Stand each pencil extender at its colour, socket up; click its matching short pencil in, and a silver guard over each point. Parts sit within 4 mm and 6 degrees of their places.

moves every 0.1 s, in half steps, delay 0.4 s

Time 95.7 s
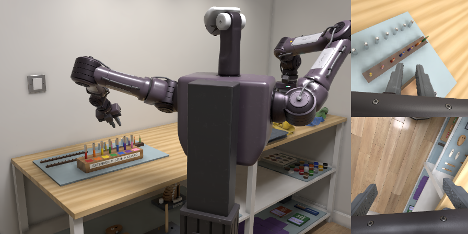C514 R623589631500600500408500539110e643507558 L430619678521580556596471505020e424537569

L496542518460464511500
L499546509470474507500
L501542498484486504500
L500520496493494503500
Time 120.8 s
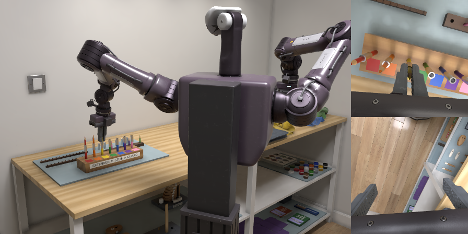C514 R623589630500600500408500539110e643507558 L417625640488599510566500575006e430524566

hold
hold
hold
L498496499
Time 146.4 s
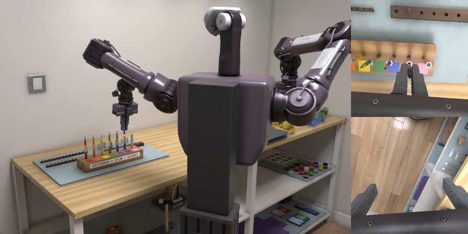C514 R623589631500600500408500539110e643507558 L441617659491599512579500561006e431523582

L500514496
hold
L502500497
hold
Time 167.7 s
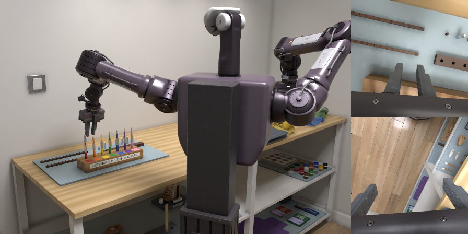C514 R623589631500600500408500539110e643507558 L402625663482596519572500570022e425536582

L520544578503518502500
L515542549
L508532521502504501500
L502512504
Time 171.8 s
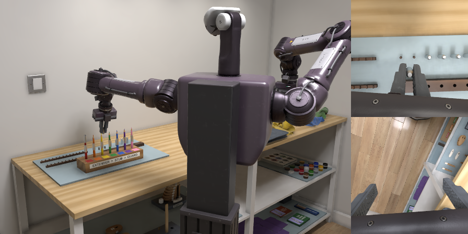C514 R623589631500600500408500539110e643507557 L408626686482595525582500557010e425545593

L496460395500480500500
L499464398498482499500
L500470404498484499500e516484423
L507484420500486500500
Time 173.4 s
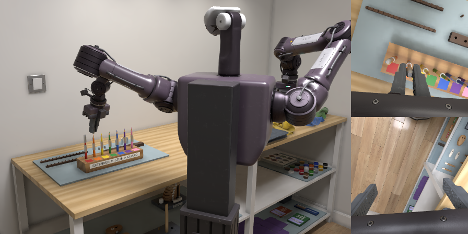C514 R623589631500600500408500539110e643507558 L410612634476595518561501579010e431527550

L502526497
L501526498
L502522497
L502518497
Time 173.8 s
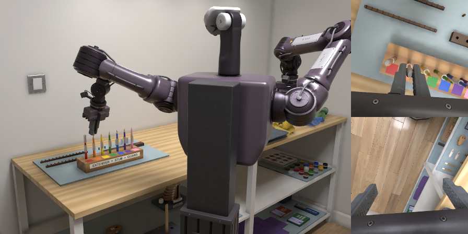C514 R623589631500600500408500539110e643507558 L409616634476595518561501579010e431528551

L501514498
L500516496
L500518496
hold
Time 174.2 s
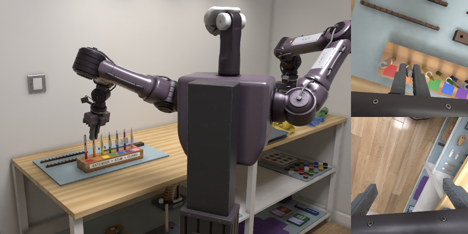C514 R623589631500600500408500539110e643507558 L409621634475595518561500580010e430529552

hold
L499508497
L500500496497500498512
L499498497
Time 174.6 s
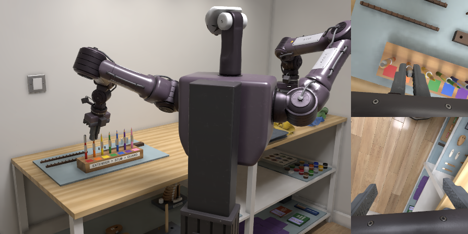C514 R623589630500600500408500539110e643507558 L410621634475595519561500580010e430529552

hold
hold
hold
hold
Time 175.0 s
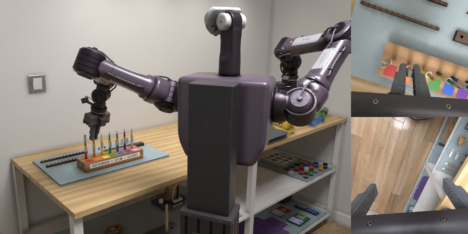C514 R623589631500600500408500539110e643508558 L409621634475595518560501580010e430529552

L498496499
L490490505
L481484519
L477482545500504500500
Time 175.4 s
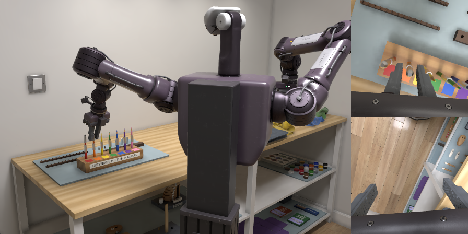C514 R623589631500600500408500539110e643507558 L409621634476595517561501580022e430529552

L480488572502510501500
L494506590502514501500e478526574
L513522597502516501500e479536584
L522528598503518502500e486538585
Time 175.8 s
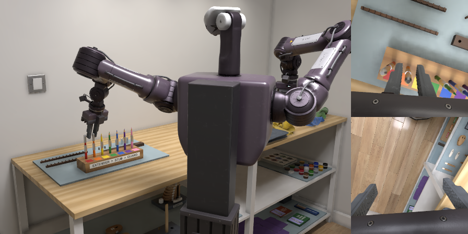C514 R623589631500600500408500539110e643507558 L406618639476595518562501579022e429529557

L523528596503518502500e491542584
L523528596503518502500
L523530596503518502500
L522530598503518502500
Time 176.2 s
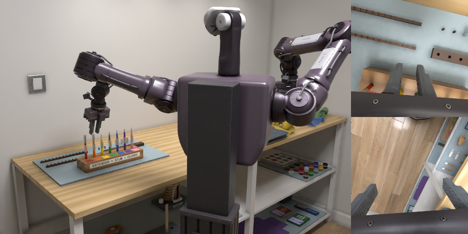C514 R623589631500600500408500539110e643508558 L407622661478595522571500571022e425535574

L522532598503518502500
L520538590503516502500
L519544577503514502500
L513540548502510501500
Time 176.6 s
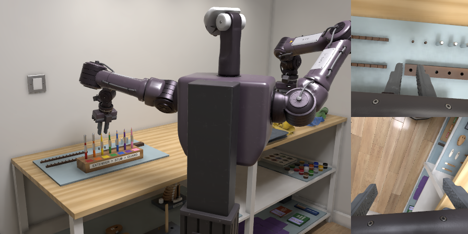C514 R623589631500600500408500539110e643508558 L412629683480594526580500560022e425547592

L508530521
L501514505
hold
hold
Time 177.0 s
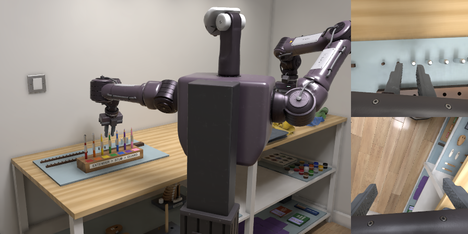C514 R623589631500600500408500539110e643508557 L416639700483594529586500552022e429563606

hold
L502508497
L502520497
L502530497
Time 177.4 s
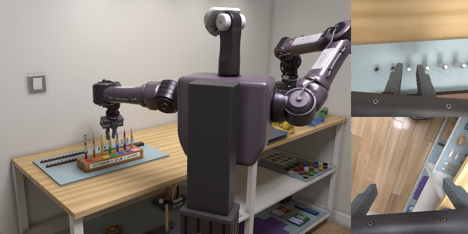C514 R623589631500600500408500539110e643508557 L416641701483594529586500551022e430564607

L499534497
L499530497502502501500
L500522496
L502510497
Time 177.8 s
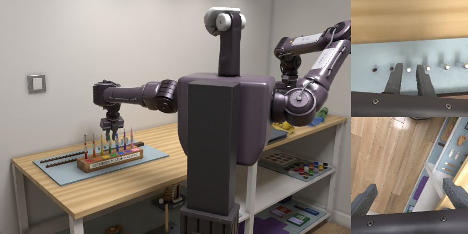C514 R623589631500600500408500539110e643508557 L416645701483594529586500551022e430565607

hold
L502498497
L502498497500500500478
hold
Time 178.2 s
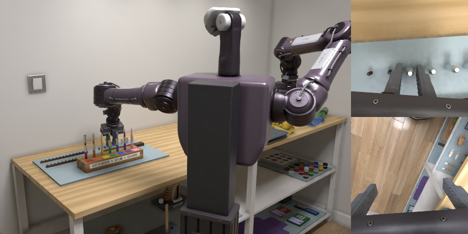C514 R623589631500600500408500539110e643508557 L415651701483594530586500551022e431567608

hold
hold
hold
hold
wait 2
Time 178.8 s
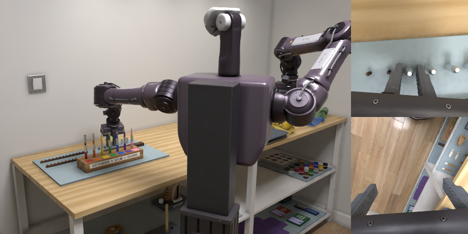C514 R623589631500600500408500539110e643508557 L416651701483594530586500551014e431567608

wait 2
L500480496
L500458496
L501428491500498500500
L500408484
L500404462500494500500
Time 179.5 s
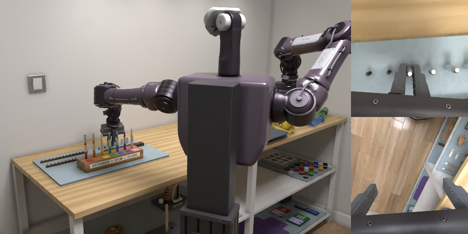C514 R623589631500600500408500539110e643508557 L416650701483594530586500551010e430566608

L498412438500490500500
L497428416500488500500e479432435
L497444402500484500500
L496454395500482500500
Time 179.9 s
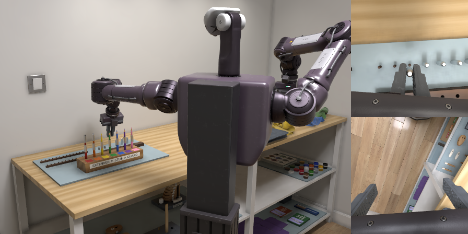C514 R623589631500600500408500539110e643508557 L416633697482594530585500553010e428559603

L497460393498484499500
L498460396498484499500
L496462395498484499500
L499466398500484500500e520452418
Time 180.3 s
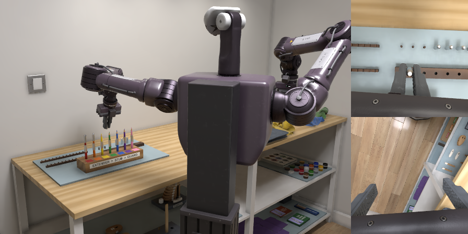C514 R623589631500600500408500539110e643507558 L414619677478593528578500562010e424542585

L503472406500486500500e524456423
L511484417498490499500
L515498437498492499500
L513512459
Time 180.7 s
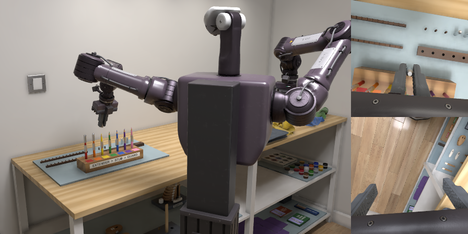C514 R623589631500600500408500539110e643508558 L414611655475594525570500571010e426532566

L512518477e496516484
L508512491
hold
hold
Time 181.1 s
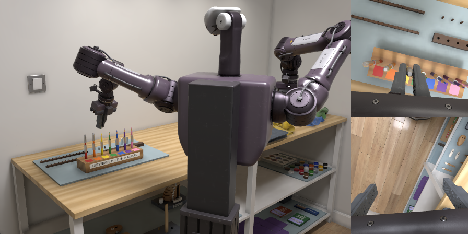C514 R623589631500600500408500539110e643507558 L416611641474594522566501575010e430528554

hold
L500502496
L500510496
L501516498
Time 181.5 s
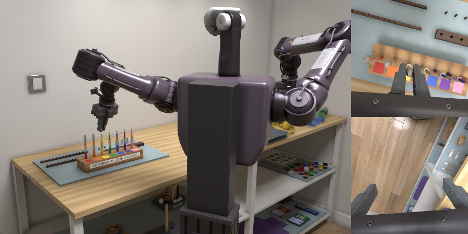C514 R623589631500600500408500539110e643508558 L417612640474594522566501575010e429530553

L501522498
L499526497
L502526497
L501522498
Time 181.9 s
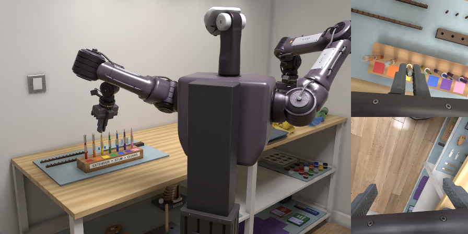C514 R623589631500600500408500539110e643508558 L417615640474594522566501575010e429531553

L502518497
L501514498
L500518496
L500518496499500497500
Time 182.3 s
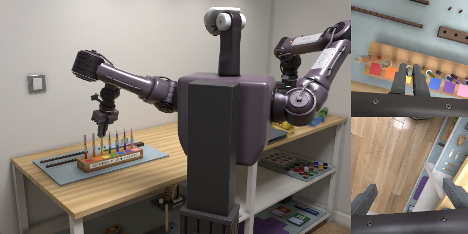C514 R623589631500600500408500539110e643508558 L417621640474594522566501575010e428532555

hold
hold
L499508497
L499500497497500498512
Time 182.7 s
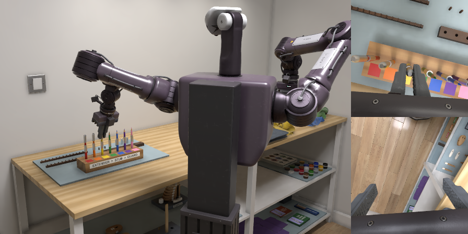C514 R623589630500600500408500539110e643508558 L417621640473593524566500575010e428532555

L499498497498500499500
hold
hold
L499494497
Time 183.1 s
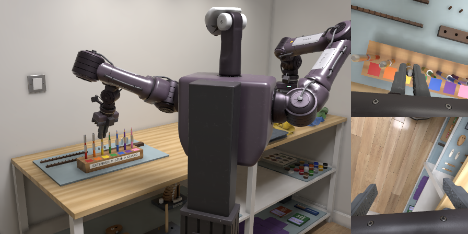C514 R623589631500600500408500539110e643508558 L417621640474594523566500575010e428532555

L488486509
L477480526
L480486560500506500500e484516553
L487498590502510501500
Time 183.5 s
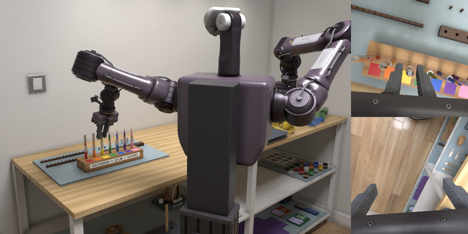C514 R623589631500600500408500539110e643508558 L417621640474594523566500575022e428531555

L503514607503514502500
L517528611502516504500
L524532611502518504500
L524534611503518502500
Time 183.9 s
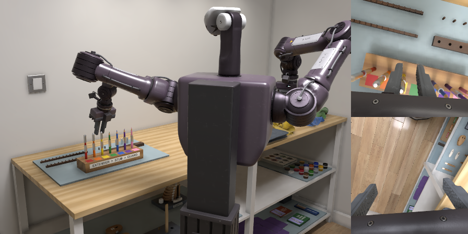C514 R623589631500600500408500539110e643508558 L413619653475594524569500573022e425534565

L524534611503518502500
L522536610503516502500
L521542607503516502500
L519546596503516502500
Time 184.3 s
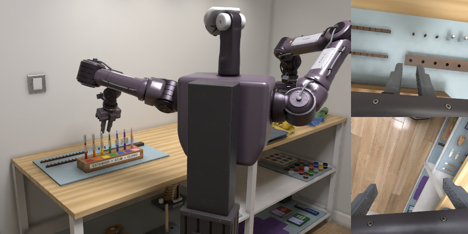C514 R623589631500600500408500539110e643508558 L417626678477593528578500563022e424544587

L515544563503510502500
L509536531503506502500
L504516509
L501502498
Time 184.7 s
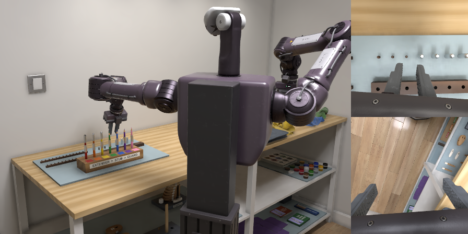C514 R623589631500600500408500539110e643508557 L421636702480593532585500553022e429562606

L499496497
hold
L501500498
L499508497
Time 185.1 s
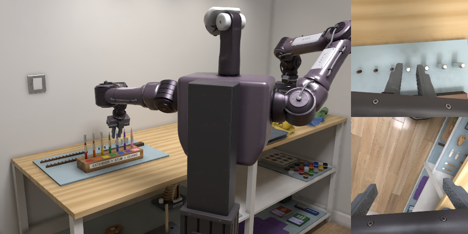C514 R623589631500600500408500539110e643507557 L422641706480592534586500551022e431566609

L500518496
L500528496
L499534497
L501532498
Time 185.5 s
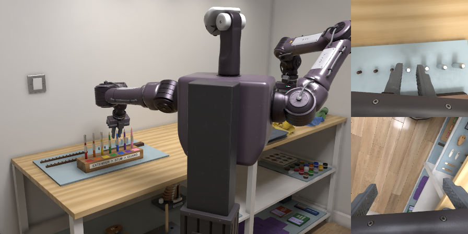C514 R623589631500600500408500539110e643507557 L422642707480592534586500551022e431567610

L502524497
L502510497
hold
L500498496
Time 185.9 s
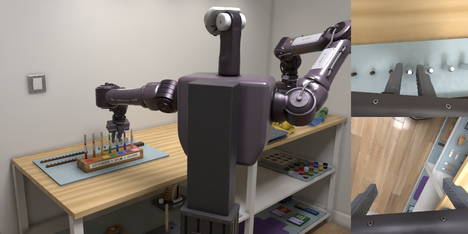C514 R623589631500600500408500539110e643507557 L422650707480592534586500551022e432569610

L500498496500500500478
hold
hold
hold
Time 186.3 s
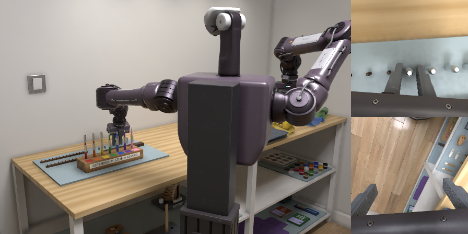C514 R623589631500600500408500539110e643507557 L422651707480592534586500551022e432569610

hold
hold
hold
hold
L501480498
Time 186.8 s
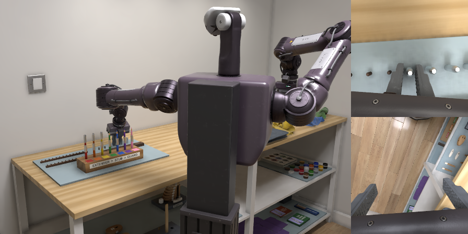C514 R623589631500600500408500539110e643507557 L422651707480592534586500551011e432569610

L501460498
L501430491
L502408482500498500500
L500402462500494500500
L499412441500492500500
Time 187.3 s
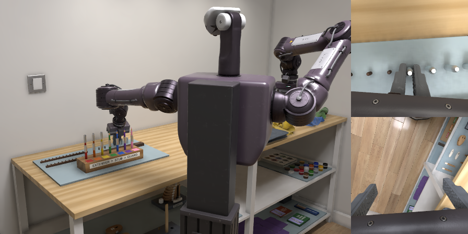C514 R623589631500600500408500539110e643507557 L422649707480592534586500551010e432568610

L498428419500490500500
L497444405500488500500e476442432
L500454397500486500500e481448423
L501460395498486499500e490446421
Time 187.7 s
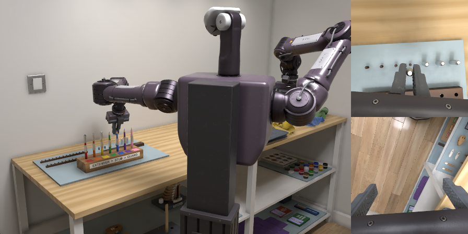C514 R623589631500600500408500539110e643507557 L422630701479592533585500553010e428558603

L499462394498488499500
L500460397500488500500e506440417
L503464399500488500500e511450420
L506472405498488499500e513466426
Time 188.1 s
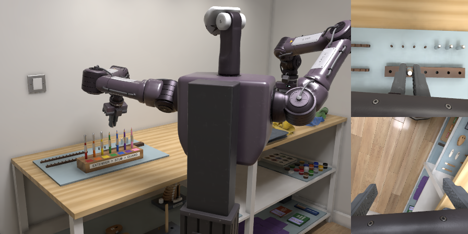C514 R623589631500600500408500539110e643508558 L421618681476592532579500561010e423544585

L511486420498490499500
L515500437
L515512460500498500500
L513518480
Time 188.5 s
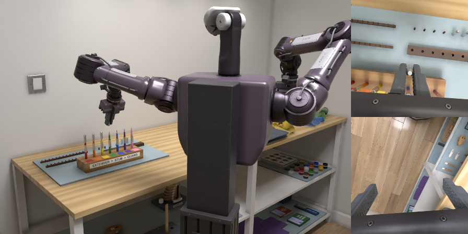C514 R623589631500600500408500539110e643508558 L422610659473592529573500568010e425533565

L508512491
L503504495
hold
hold
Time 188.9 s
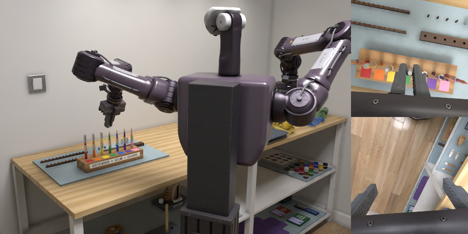C514 R623589631500600500408500539110e643508558 L424611647472592528571500571010e427532558

L501502498
L501508498
L501516498
L502522497
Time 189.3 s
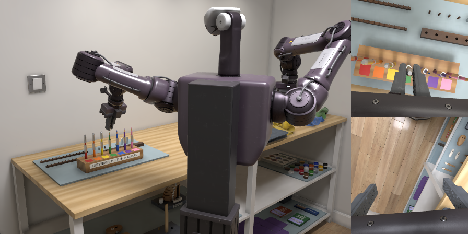C514 R623589631500600500408500539110e643508558 L425612647472592528571500571010e427532558

L501526498
L499526497
L500522496501500498500
L502518497
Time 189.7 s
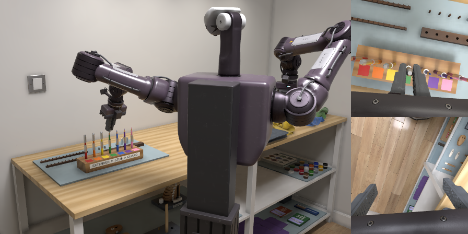C514 R623589631500600500408500539110e643508558 L425615647472592528571500571010e427533559

L502514497500500500500
L502518497
hold
L499518497
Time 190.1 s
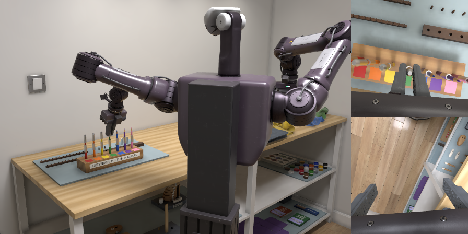C514 R623589631500600500408500539110e643507558 L425621647472592528571500571010e426533559

hold
hold
L500508496
L500500496497500498512
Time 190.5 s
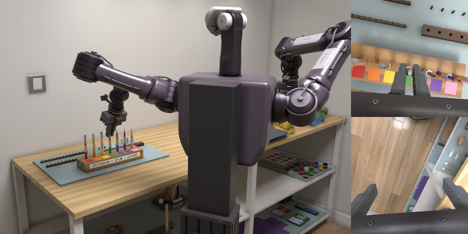C514 R623589630500600500408500539110e643508558 L425621647471591529571500571010e426533560

L498498499
L501498498
hold
hold
hold
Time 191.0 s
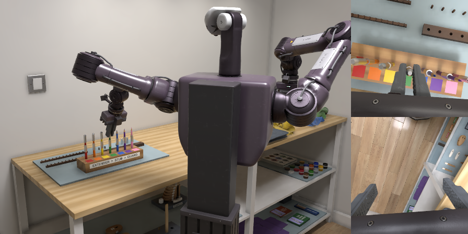C514 R623589631500600500408500539110e643508558 L425621647472592528571500571010e426533560

L498496499
L489488510
L480480525
L478484559500504500500
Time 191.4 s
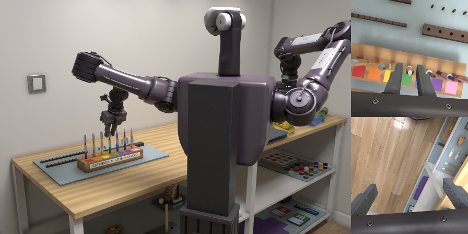C514 R623589631500600500408500539110e643508558 L425621647472592528571500571022e426533560

L485496589502508501500e485528578
L501516606503512502500e486544592
L513528609503514502500
L520532609503514502500
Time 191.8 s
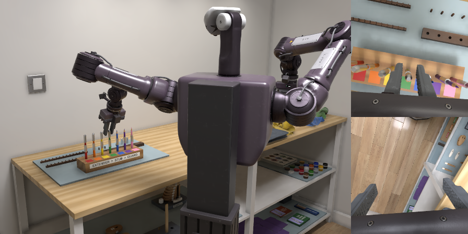C514 R623589631500600500408500539110e643508558 L422618651472592528571500571022e425534565

L520534609503514502500
L520534609502514504500
L519536608502512504500
L519542603503512502500
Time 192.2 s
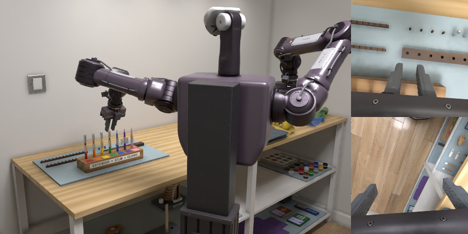C514 R623589631500600500408500539110e643508558 L422623675475592531577500564022e424544586

L518548593503512502500
L513544564503508502500
L507534530503504502500
L502516508
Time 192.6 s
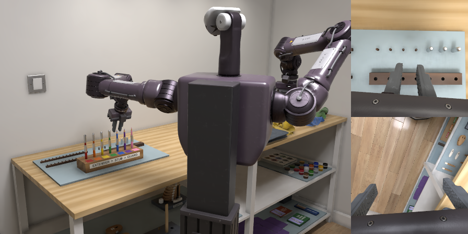C514 R623589631500600500408500539110e643508558 L426631700477591534583500556022e429562606

hold
hold
hold
hold
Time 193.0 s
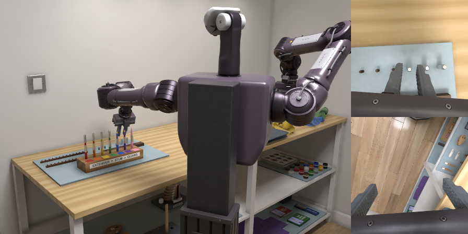C514 R623589631500600500408500539110e643507557 L429641712478590537586500551022e434569613

hold
L499508497
L499520497
L502530497
